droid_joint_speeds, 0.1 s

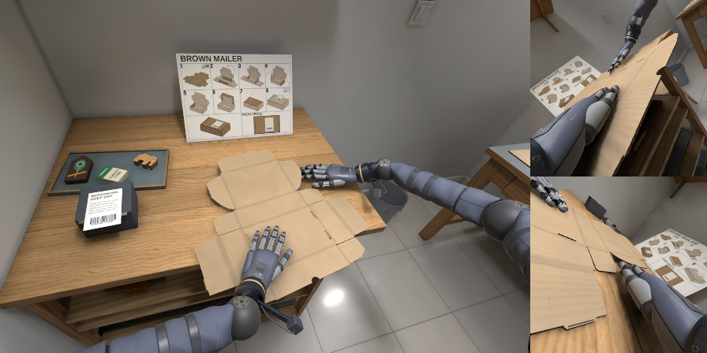R joints 60 43 -77 59 135 -42 -80, 649 -221 789, 17 29 -94, 47 81 34, 29, tips 55 104 74, 26 143 97, 4 153 102, -17 145 98, -39 121 88. L joints 44 47 -92 124 -17 -48 77, 426 46 778, 34 -22 -91, -75 52 -40, 30, tips 55 -104 74, 27 -144 96, 3 -154 101, -17 -145 97, -40 -123 85. Torso joints 658. Base. Camera 146 212 1437, 66 -28 -70, -29 -95 11

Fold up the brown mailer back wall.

[0.00, 0.01, 0.00, 0.02, 0.00, 0.01, 0.01, 0.69, 0.000, 0.000, 0.000, 0.000, 0.000, 0.000, 0.000, 0.000, 0.000, 0.000, 0.000, 0.000, 0.000, 0.000, 0.000, 0.04, 0.08, -0.02, -0.03, 0.01, 0.23, -0.05, 0.84, 0.000, 0.000, 0.000, 0.000, 0.000, 0.000, 0.012, -0.006, -0.001, 0.000, 0.000, 0.000, 0.000, 0.000, 0.000, 0.000, 0.000, 0.000, 0.00]
